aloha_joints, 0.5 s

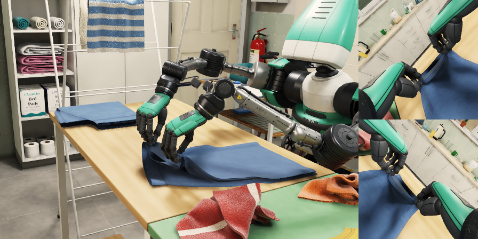R joints 125 31 -101 73 90 -55 28, 720 -92 77, 1 7 -100, 95 31 3, 0, tips 16 52 120, 18 61 126, 3 54 123, -13 51 122, -28 54 109. L joints 94 16 -47 69 51 -80 18, 722 46 79, 0 -7 -100, -93 37 -2, 0, tips 17 -48 121, 24 -60 126, 4 -60 125, -13 -54 122, -28 -56 109. Torso joints 104. Base. Camera 1226 901 478, -49 -82 -29, -87 50 3
[1.646, 0.277, -0.825, 1.196, 0.896, -1.405, 0.306, 0.00, 0.017, -0.048, 0.121, 0.024, -0.060, 0.126, 0.004, -0.060, 0.125, -0.013, -0.054, 0.122, -0.028, -0.056, 0.109, 2.189, 0.538, -1.762, 1.274, 1.578, -0.967, 0.491, 0.00, 0.016, 0.052, 0.120, 0.018, 0.061, 0.126, 0.003, 0.054, 0.123, -0.013, 0.051, 0.122, -0.028, 0.054, 0.109, 0.104, 0.000, 0.000, 0.000]

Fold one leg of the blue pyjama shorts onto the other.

[1.650, 0.280, -0.822, 1.203, 0.898, -1.416, 0.308, 0.00, 0.020, -0.071, 0.107, 0.020, -0.039, 0.116, 0.004, -0.051, 0.121, -0.013, -0.055, 0.122, -0.028, -0.056, 0.109, 2.195, 0.543, -1.759, 1.281, 1.579, -0.976, 0.492, 0.00, 0.020, 0.075, 0.105, 0.019, 0.036, 0.117, 0.005, 0.048, 0.121, -0.013, 0.051, 0.122, -0.028, 0.053, 0.109, 0.104, 0.000, 0.000, 0.000]
